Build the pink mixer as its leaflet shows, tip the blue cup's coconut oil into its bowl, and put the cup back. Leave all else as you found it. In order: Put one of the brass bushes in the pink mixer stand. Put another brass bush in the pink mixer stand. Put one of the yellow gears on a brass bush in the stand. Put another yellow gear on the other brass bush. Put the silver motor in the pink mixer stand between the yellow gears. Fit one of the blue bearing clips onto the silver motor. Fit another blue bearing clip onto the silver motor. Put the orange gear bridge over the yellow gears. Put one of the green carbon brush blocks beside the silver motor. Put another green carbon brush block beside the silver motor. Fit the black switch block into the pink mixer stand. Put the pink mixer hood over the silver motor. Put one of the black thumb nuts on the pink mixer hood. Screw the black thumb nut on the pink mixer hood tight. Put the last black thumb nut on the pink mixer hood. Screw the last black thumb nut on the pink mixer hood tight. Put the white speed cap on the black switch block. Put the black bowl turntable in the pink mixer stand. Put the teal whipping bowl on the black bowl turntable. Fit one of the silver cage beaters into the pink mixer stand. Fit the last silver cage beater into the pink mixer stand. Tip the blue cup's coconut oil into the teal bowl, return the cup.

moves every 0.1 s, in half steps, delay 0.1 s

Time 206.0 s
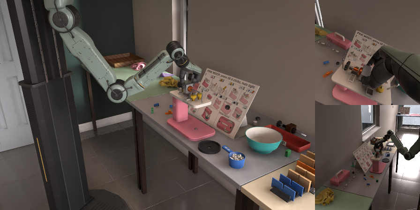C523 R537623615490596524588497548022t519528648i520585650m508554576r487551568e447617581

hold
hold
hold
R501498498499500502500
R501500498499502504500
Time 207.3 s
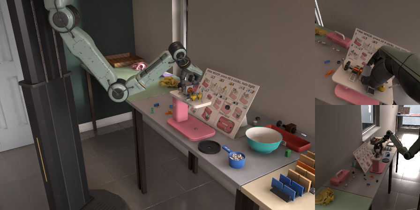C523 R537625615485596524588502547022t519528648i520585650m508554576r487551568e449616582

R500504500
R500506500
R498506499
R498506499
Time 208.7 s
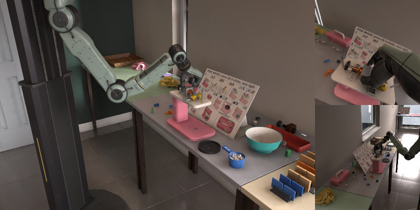C523 R537628615485596524588502547023t520528648i520585650m508554576r487551568e447617582

Rt499500500
Rt499500500i500501500
Rt500499500i500501500
Rt500495500i500505500m500500501r500500501
Rt500492500i500506500m500499506r500498505
Rt500494500i499504500m500500507r500499506
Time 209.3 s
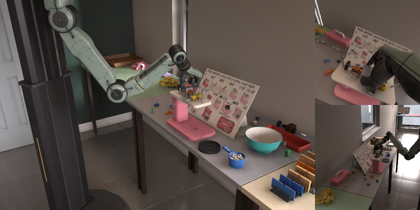C523 R537628615485596524588502547030t519523649i520590650m508554577r487551568e447617582

Rt500498500m500500507r500499506
Rm500500507r500499506
Rm500499506r500499505
Rr500499504
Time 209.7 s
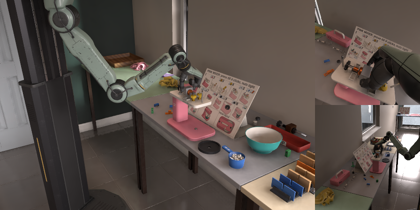C523 R537628615485596524588502547034t519519649i519593650m508553587r487549577e447617582

hold
hold
R498480499
R500462500t500502500i500498500
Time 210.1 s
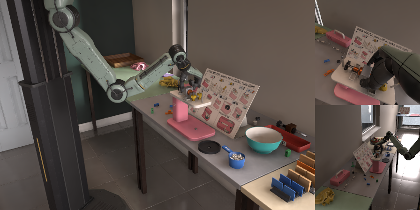C523 R537625615485596524588502547034t519520649i519593650m508552589r487548579e448617582

R502458507499500502500t501504500i501496500
R506462515496502502500t501512498i501488498m500500498r500500498
R511476532493506505500t500501500i500498500m500500501r500500501
R515492548491510508500i500503500r500500501
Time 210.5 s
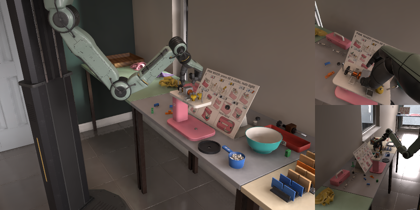C523 R538619618484596522589505544022t520527648i520585649m508552588r487548579e453613584

R519510569488514508500
R518522586485518509500i500502500
R506538599484522508500
R495550606482524503500
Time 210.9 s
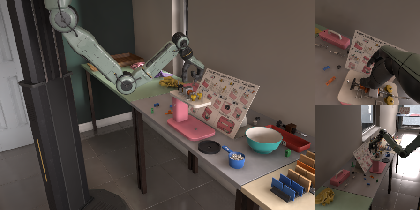C523 R541624636479597514594516531030t519522649i520590650m508552590r487548580e456610596

R480562602483524499500
R467568596485524496500
R456576588485524493500
R450580583486522489500
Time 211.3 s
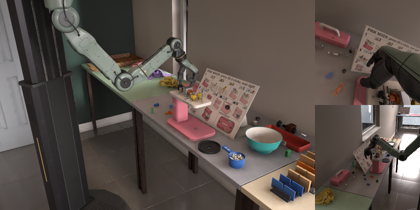C523 R535638657482598506598518511030t519522649i520590650m508552590r487548580e448613609

R445584576490520487500
R443584572491518485500
R446584567494516485500
R451582561497514485500
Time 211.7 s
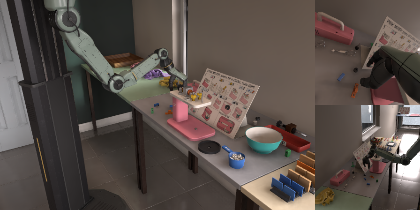C523 R524657673492600501600508496030t519522649i520590650m508552590r487548580e434617615

R461576549497510488500
R474566536500506490500
R487552523
R494536513500500497500
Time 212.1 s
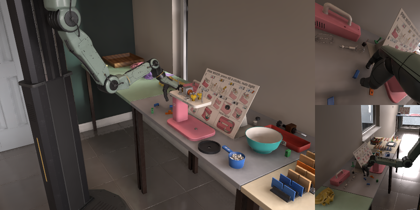C523 R518672682499600500599501490030t519522649i520590650m508552590r487548580e429619617

R499518504
hold
hold
hold
R500500500
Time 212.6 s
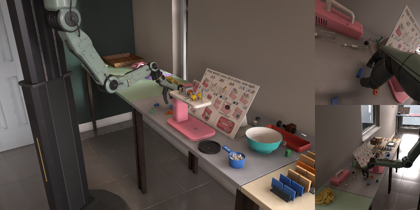C523 R518674682500600499600500490030t519522649i520590650m508552590r487548580e429619618

hold
R501508506
R501522511502502501500
R503530512
R501532508
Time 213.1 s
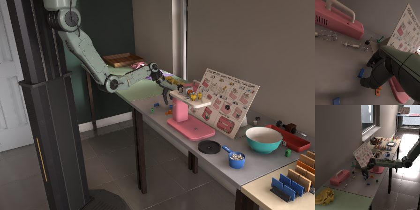C523 R518678684500600500599500489030t519522649i520590650m508552590r487548580e430617619

R499524502
R498510499
hold
Rt500502500i499499500
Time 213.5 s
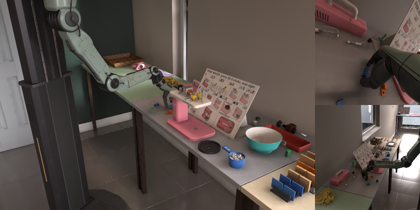C523 R518682684500600500599500489030t519522649i520590650m508552590r487548580e430617620

Rt500506500i499496500
Ri500495500
R499500502t500505500i500495500
Rt500504500i501495500
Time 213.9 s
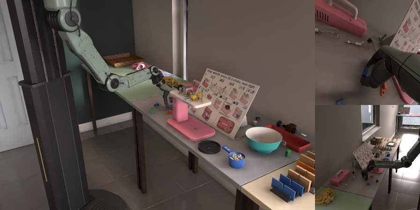C523 R518682684500600500599500489023t519528649i519586650m508552590r487548580e430617620

Rt500504500i500495500
Rt500504500i501495500
Rt500504500i500495500
Rt500502499i500498499
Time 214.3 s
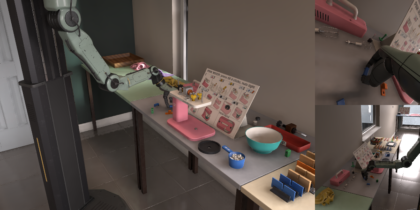C523 R518682685500600500599500489016t519531649i520581650m508552590r487548580e430617620

Rt501508498i501492498m500500497r500500498
Rt501514496i502486496m500499496r500500496
Rt501516496i502484496
Rt501516496m500500496r500500496
Rm500500496r500500497
